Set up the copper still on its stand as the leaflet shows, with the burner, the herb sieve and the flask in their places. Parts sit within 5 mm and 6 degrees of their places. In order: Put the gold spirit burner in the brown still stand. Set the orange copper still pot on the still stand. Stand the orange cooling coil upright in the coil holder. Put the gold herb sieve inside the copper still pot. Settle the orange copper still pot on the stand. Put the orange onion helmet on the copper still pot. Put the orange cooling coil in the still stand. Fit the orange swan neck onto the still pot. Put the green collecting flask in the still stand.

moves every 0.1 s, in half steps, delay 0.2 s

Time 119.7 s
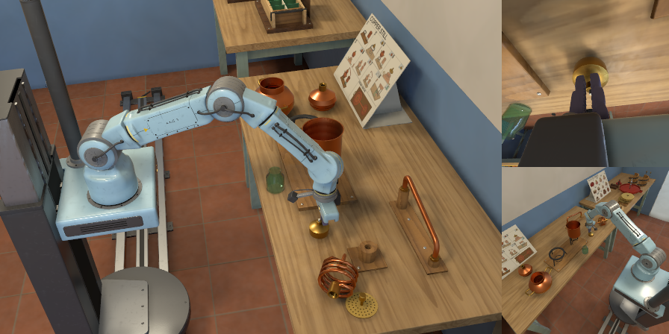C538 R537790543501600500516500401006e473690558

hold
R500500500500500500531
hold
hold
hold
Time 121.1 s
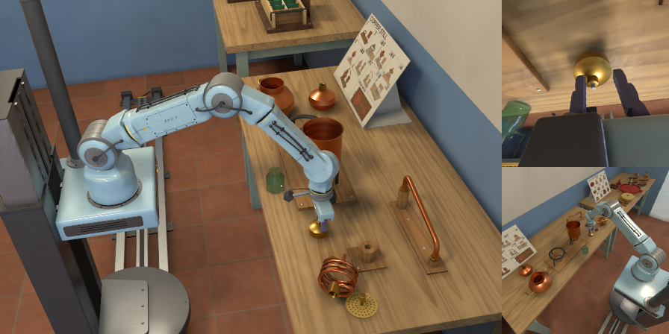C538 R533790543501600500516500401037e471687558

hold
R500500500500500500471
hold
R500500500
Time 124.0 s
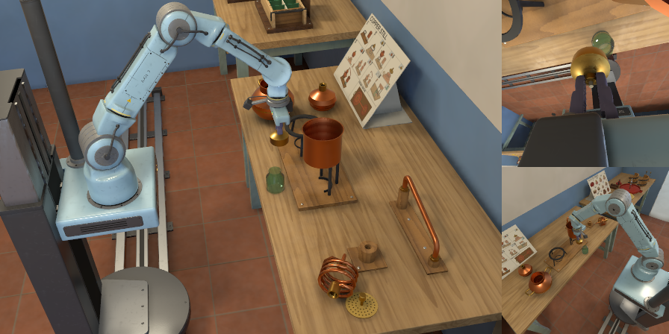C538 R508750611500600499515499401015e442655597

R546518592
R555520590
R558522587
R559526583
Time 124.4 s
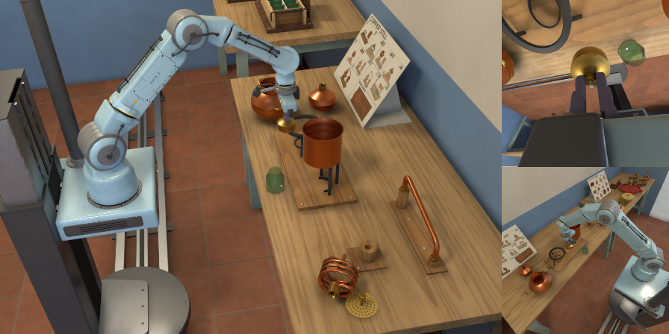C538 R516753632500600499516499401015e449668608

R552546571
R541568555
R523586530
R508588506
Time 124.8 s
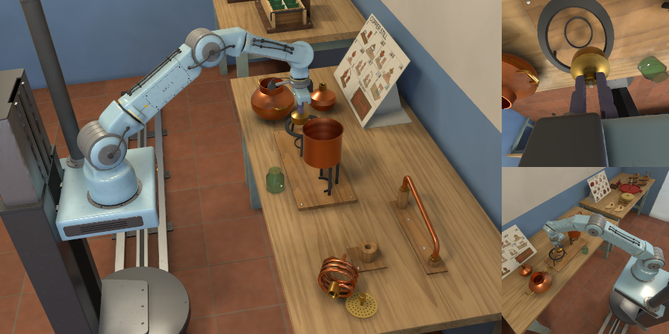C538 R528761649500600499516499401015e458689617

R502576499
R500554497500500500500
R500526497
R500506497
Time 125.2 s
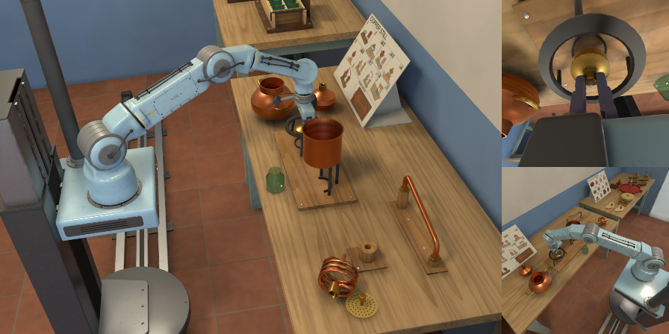C538 R530779652500600500516500401015e461699618

hold
hold
R500508500
R500518500501500502500
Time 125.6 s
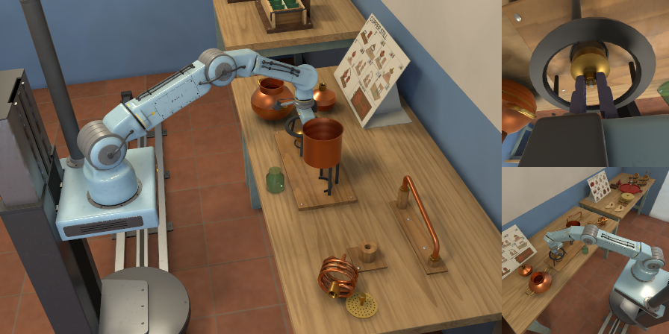C538 R530781651500600500516500401015e461699618

R500520500
R500514500
R498510501
R500510500
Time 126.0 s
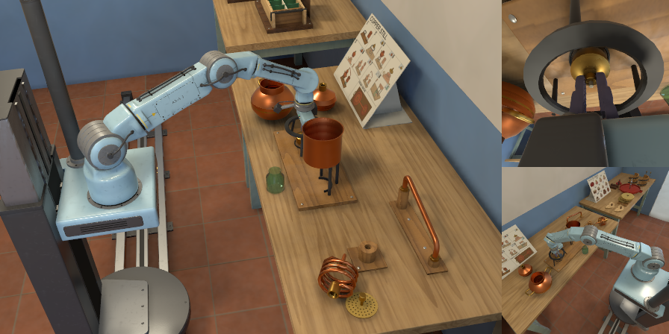C538 R530784651499600500516500401015e462701618

hold
hold
hold
hold
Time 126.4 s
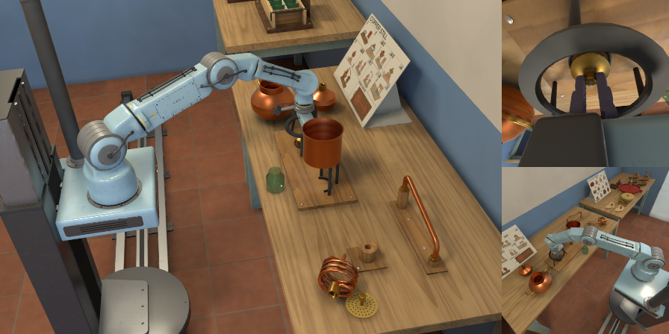C538 R530785651499600500516500401015e463702618

R500502500500500500514
hold
hold
hold
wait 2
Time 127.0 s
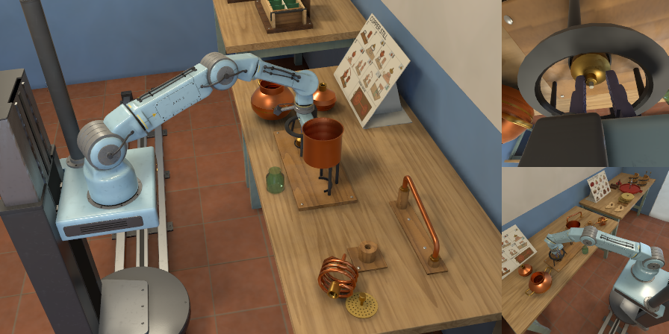C538 R530786651499600500516500401029e463702618

R500500503
R500498506
R500496506
hold
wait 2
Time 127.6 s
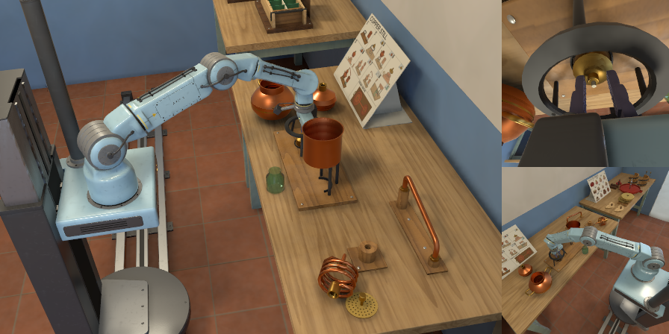C538 R530785652499600500516500401029e462702619

R498476501
R498448504
R493424511
R488414523500498497500
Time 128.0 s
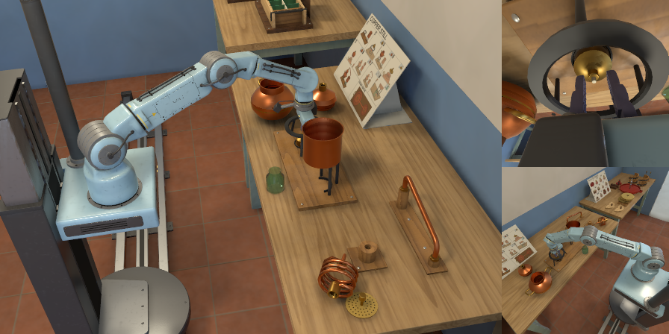C538 R529780653499600500516500401029e461699619

R477428551502496490500
R463454578503494487500
R456472594503492485500
R455480595503492485497
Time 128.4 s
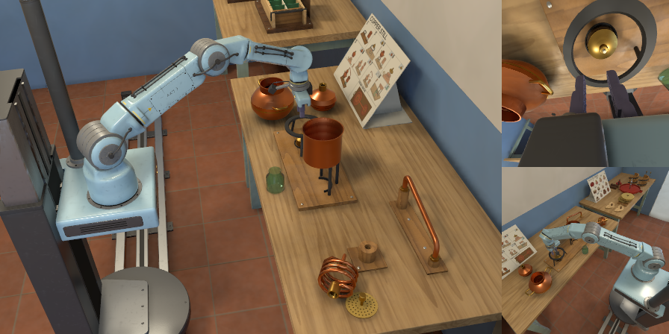C538 R524765663505600502518501402029e454690623

R455486595503492485500
R454490598503492485500
R455490595504492486500
R458494590504492486500
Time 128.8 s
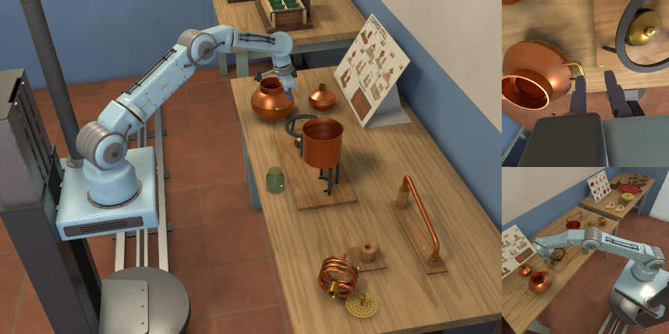C538 R514761684516599504524500403026e444688633

R468496571504494489500
R477498551504496492500
R489498525
hold
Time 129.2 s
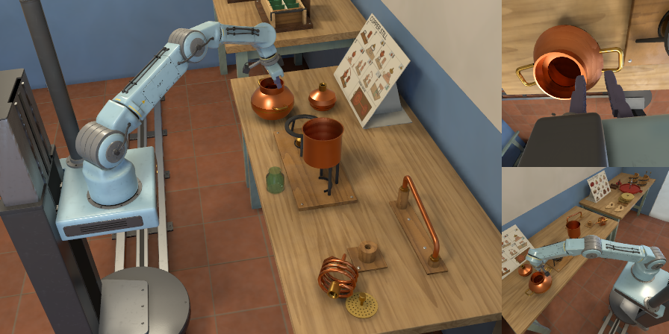C538 R507760700524597508529500404026e438691641

hold
hold
R500516497499500498500
R500534494
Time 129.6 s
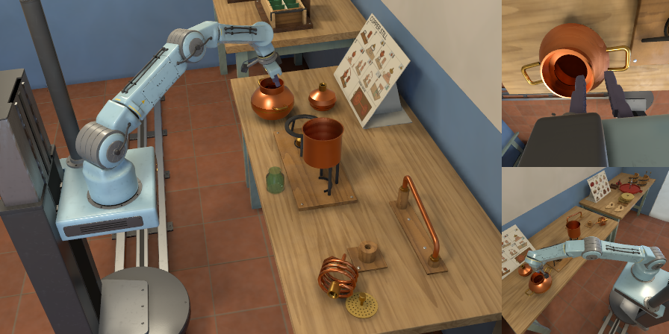C538 R507760701525597508529501404026e437691641

R499544493500502500500
R501538492500502500500
R501530492
R502520493
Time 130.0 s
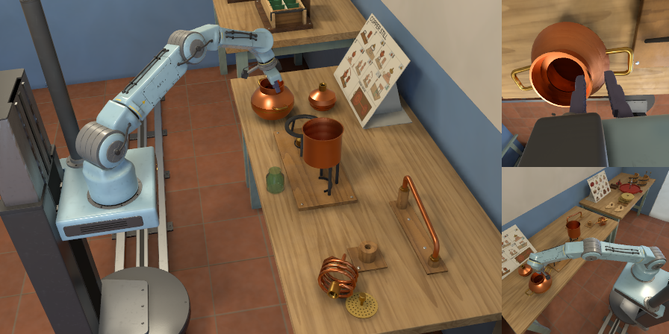C538 R507768699525596507528500404026e438693642

hold
hold
R500502497500500500474
hold
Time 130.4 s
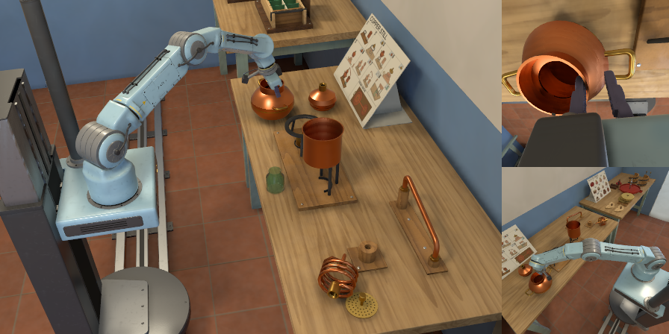C538 R507771699525596507528500404026e438694642

hold
hold
hold
hold
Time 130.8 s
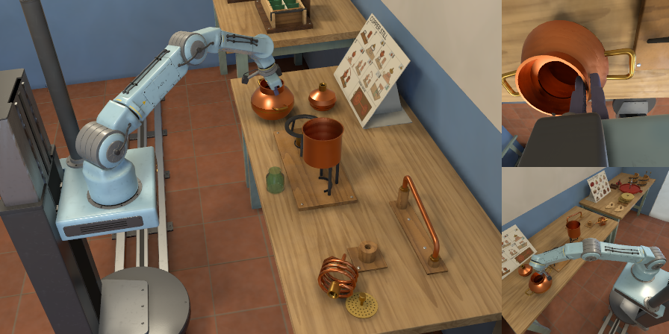C538 R507771698525596507528500404004e438694642

hold
hold
R502478499
R503456495
R509428482
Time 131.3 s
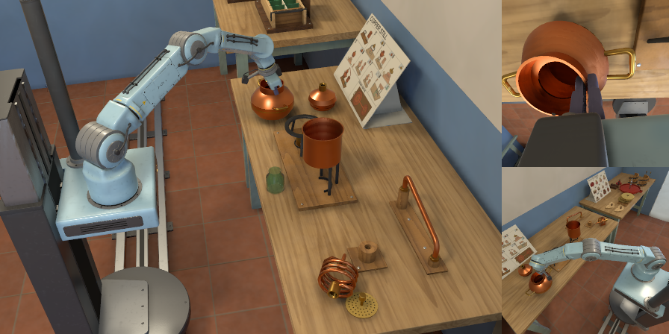C538 R507770698525597507528499404004e438693642

R514412464503502500500
R525414445503506500500e496440467
R528428434502506499500e499444464
R530438430502504499500
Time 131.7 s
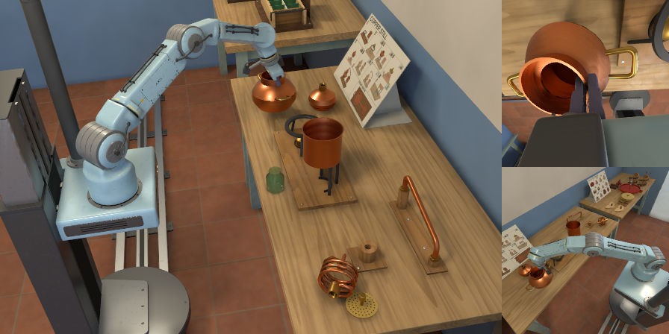C538 R510754691525597506526499403004e437683636

R532438423503504500500
R532442423503506500500
R534448419500506500500
R536460415500506500500
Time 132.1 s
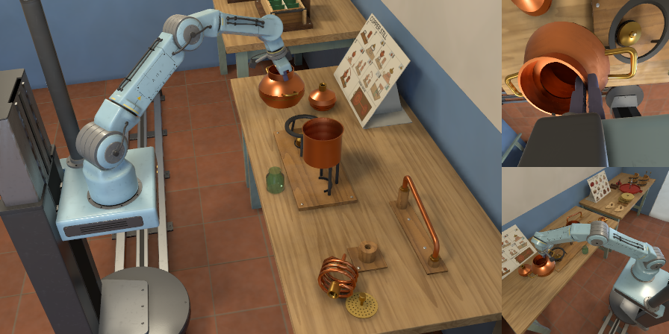C538 R517742674526597505523500403004e439673627

R538470411503506500500
R538482408503506500500
R538490411503504500500
R536502418503504500500
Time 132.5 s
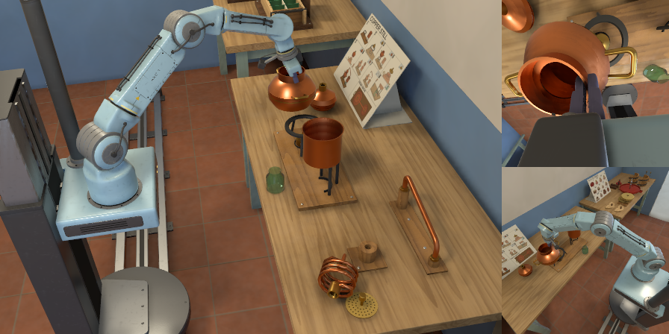C538 R525736655526597504519499402004e442666617

R532512423503506500500
R520524449
R508528478
R499518496
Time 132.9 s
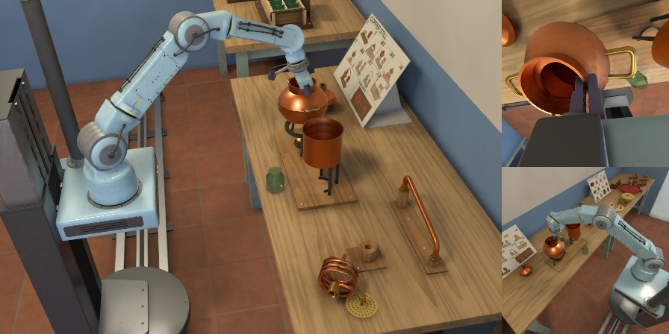C538 R532740639526597504515500401004e446666609

hold
hold
R500494500
R500496500503500500500
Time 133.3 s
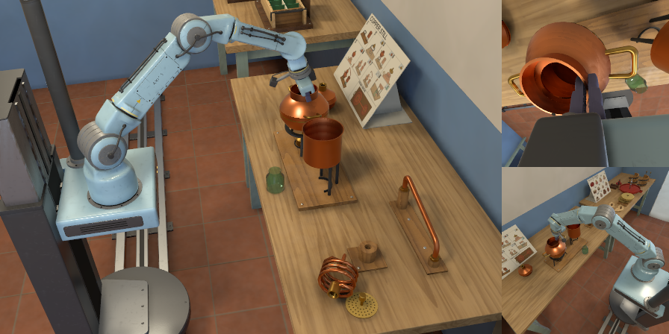C538 R532743639526597504516500401004e447666609

R503502503508496501500
R504508505514492501500
R504514502511492501500
R501514502
R498512501
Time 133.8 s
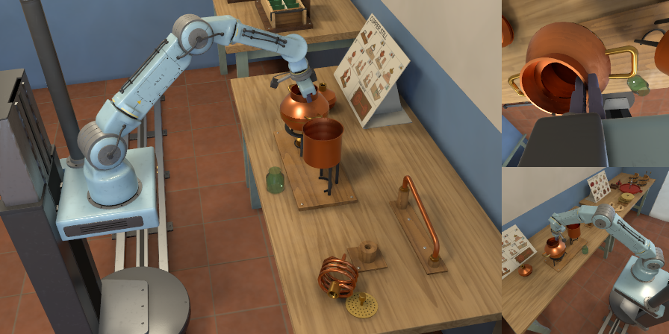C538 R533745639525596510519505402004e449667606

R498508501
R497506500
R498504501
hold
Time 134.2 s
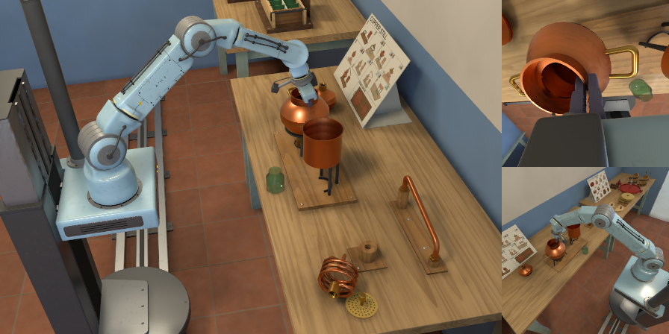C538 R534748640525596511520506402004e450668607

R500498500
hold
hold
R500502500500500500512
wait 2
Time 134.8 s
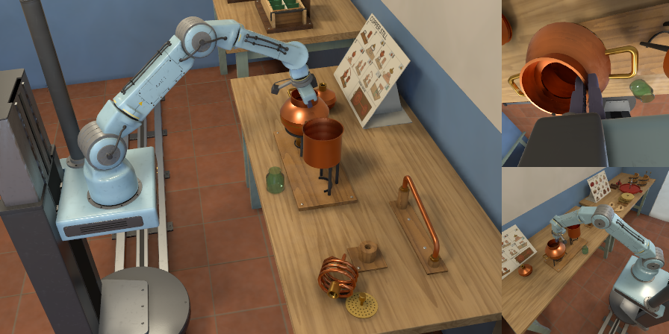C538 R533749640525596511520505402004e450669607

hold
hold
hold
R498500501
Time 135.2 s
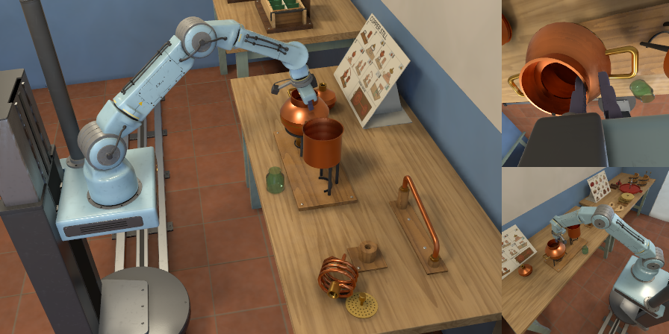C538 R533749640525596511520506402018e450669607

R498498504
R500496506
hold
hold
hold
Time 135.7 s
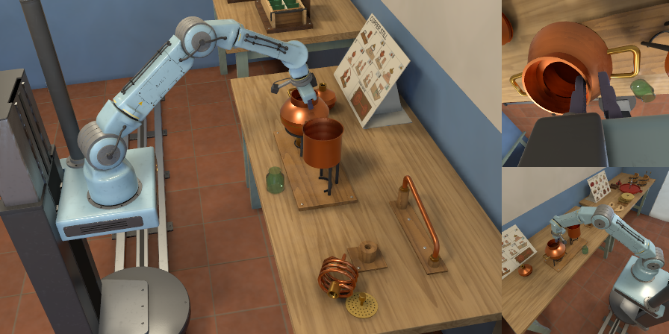C538 R533749640525596511520506402018e450669607

R498474501
R500448497501502502500
R499432474506508500500
R499432446513514503503
R497438422517520504500
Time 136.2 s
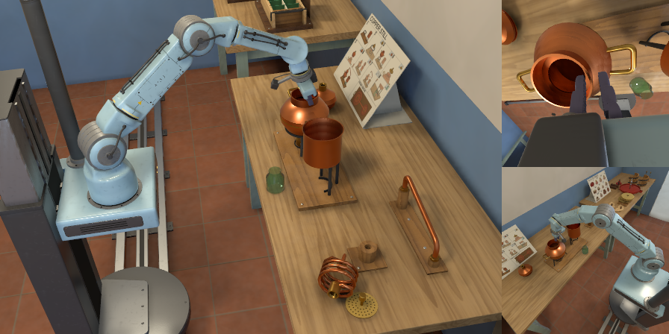C538 R533741640524596511519507402018e448665605

R499452409519524505503
R499466402522526505500
R498474395522526505500
R499482393521526506500
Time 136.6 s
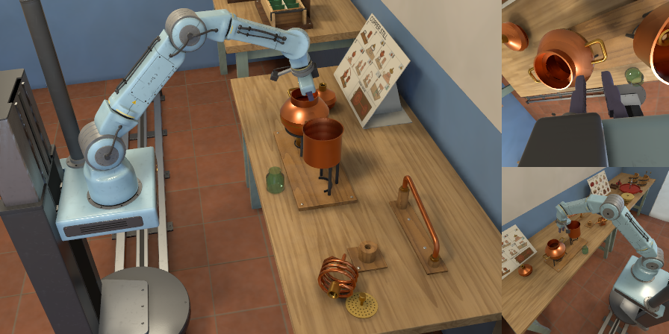C538 R533729622525595520503520402022e445655591

R499490396521526506504
R499494396522526505500
R498496395522526505500
R499498393522526505500
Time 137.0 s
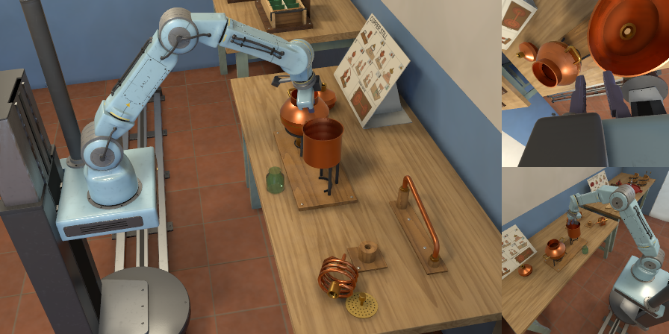C538 R533726599526592530483535408026e443650576

R499502393521524503504
R500508391521526503500
R499516393522526505500
R500522398522526505500e512514446
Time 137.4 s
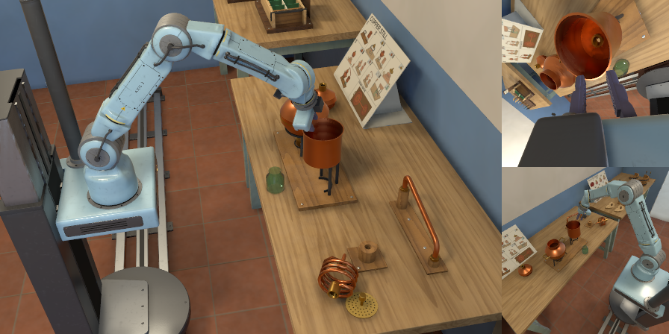C538 R532726576530587540465549420030e442649562

R500528398521526506503
R500534401521526506500
R500544401522526505500
R501548405521526503500
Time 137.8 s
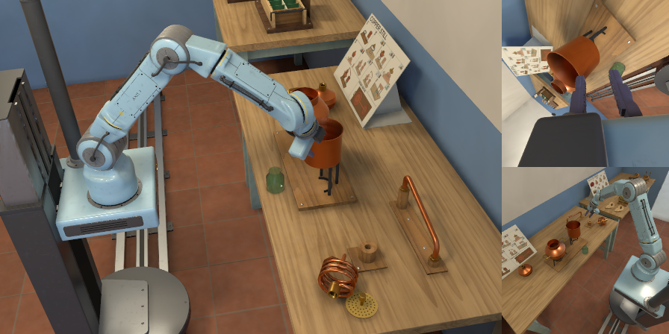C538 R532731553536581547448559438033e445653549

R500552406521526503504
R500554406522526505500
R500556406522528505500
R501554408522526505500
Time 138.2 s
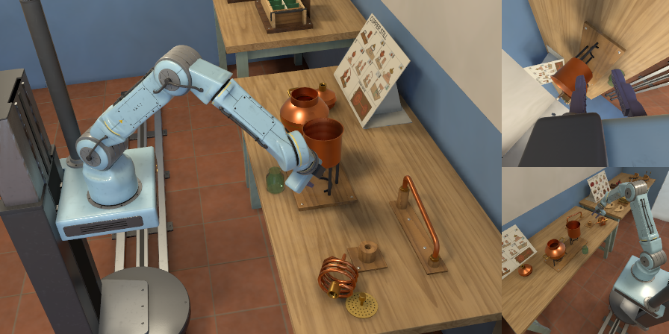C538 R532742533543574552436565460037e449662534

R500556406522526505503
R501554408521526503500
R500556406521528503500
R501556405522528505500
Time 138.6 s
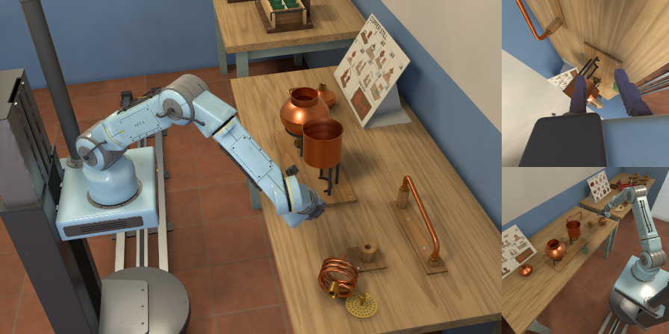C538 R533754512551567555428568484040e451674520

R501554408522526505504
R501552411519524505500
R502550415518524503500
R502540433514520501500
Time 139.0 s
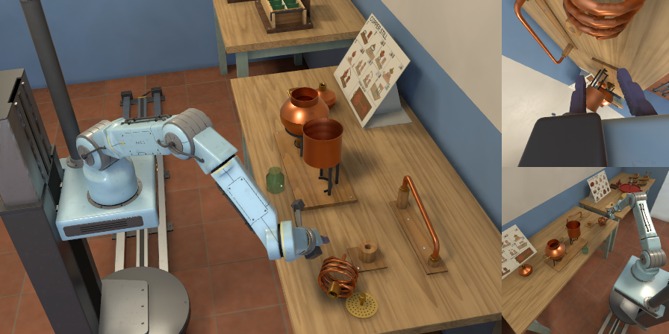C538 R533766492559560554425565510044e452691507

R499528452510514502500
R499512474
hold
hold
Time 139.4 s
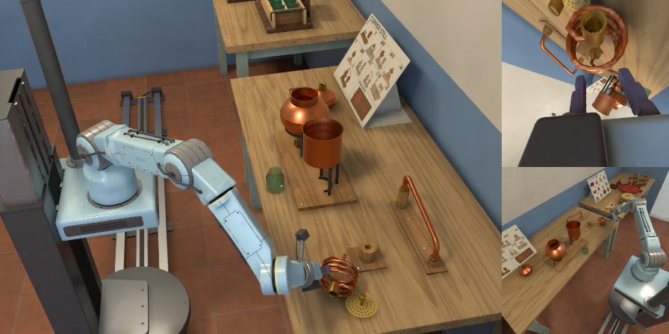C538 R533773479565556552426562526044e451701501

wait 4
R501500502
hold
hold
hold
R507514496
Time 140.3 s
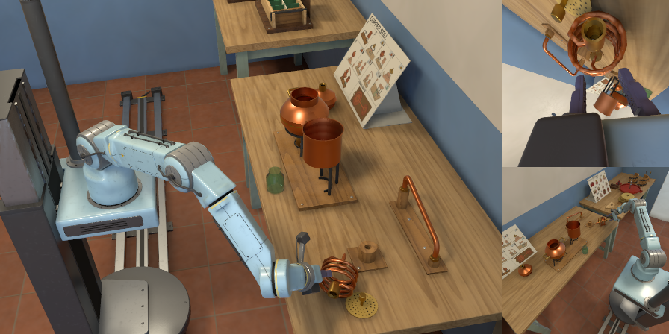C538 R533773479565556552426562526044e452701501

R518528493502500499500
R525536492
R526536491
R524536491
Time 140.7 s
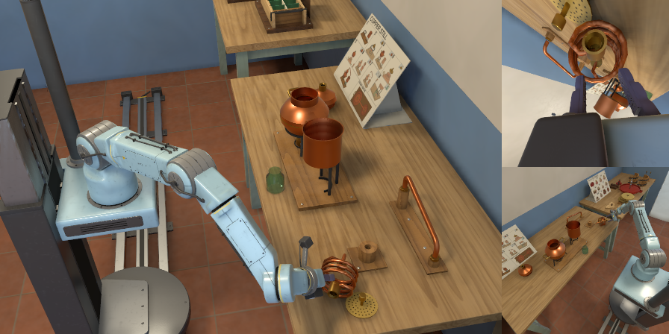C538 R536778477565555552426562526044e453708500

R519532492
R512522495
R506518498
R503510497
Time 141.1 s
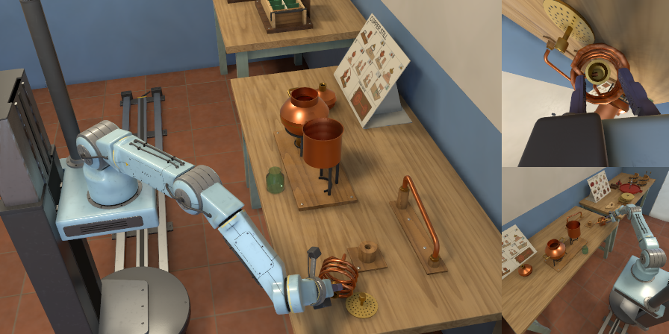C538 R540785476565555552426562526044e455719500

R502504499
hold
R500500500500500500476
hold
hold
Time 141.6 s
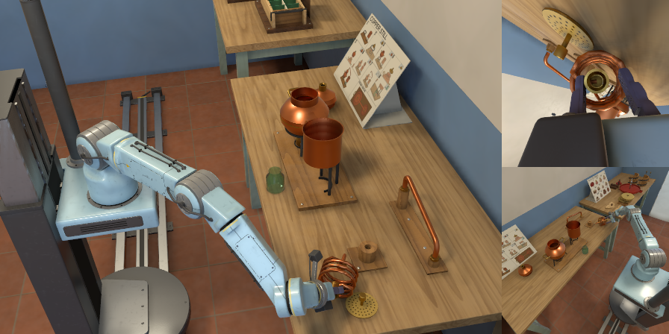C538 R541786476565555552426562526044e455721499

hold
hold
hold
hold
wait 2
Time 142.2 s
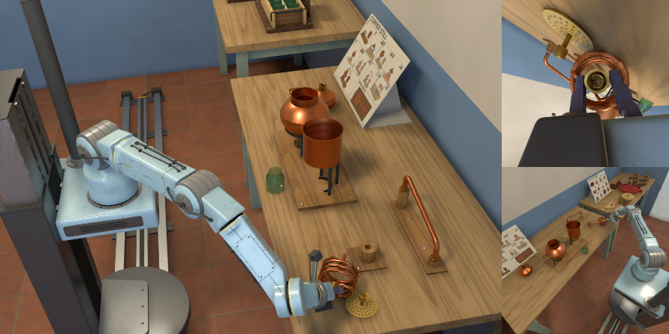C538 R541786476565555552426562526030e455721499

hold
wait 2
R500478500
R500456500
R500432500
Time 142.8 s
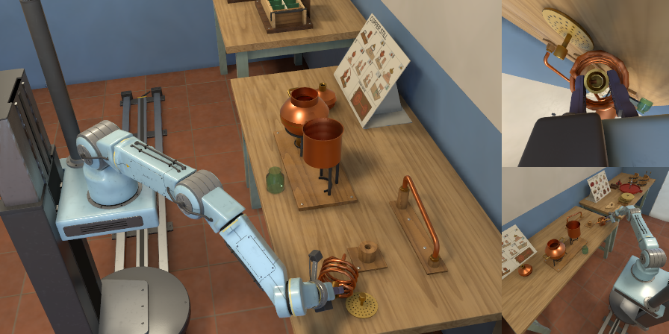C538 R541786476565555552426562526029e455720500

R498426501503500500500
R500432500
R500452500
R500474500
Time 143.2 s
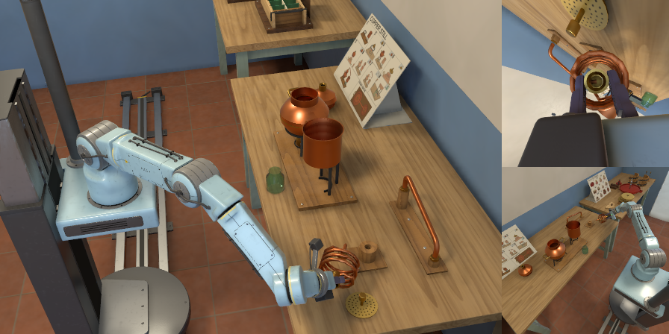C538 R541772476565555552426562526029e454709501

hold
hold
hold
R507492512489492496500
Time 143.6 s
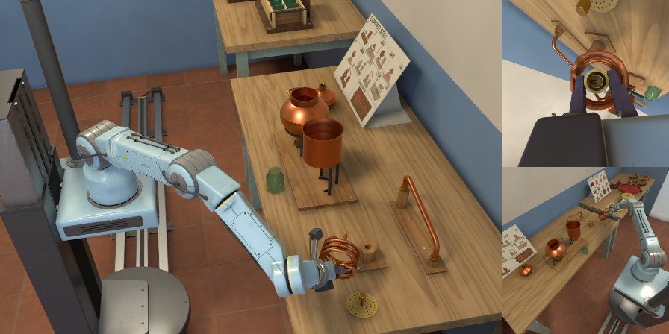C538 R541767476565555552426562527029e454706501

R514484522477484491500
R517480530473482489500
R514480530473482489500
R515480527473480489500
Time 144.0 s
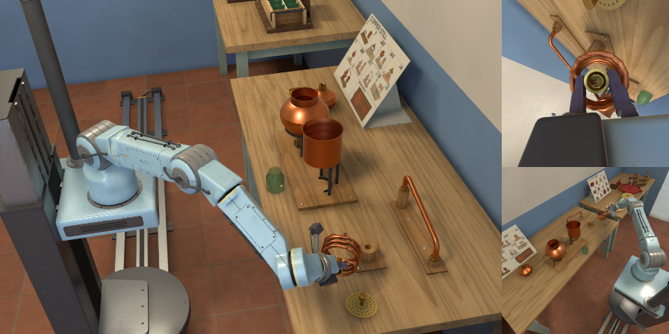C538 R543765480563559550428569510029e455702504

R515480527473480489500
R515482527473480489500
R513482525473480489500
R513482525473480489500
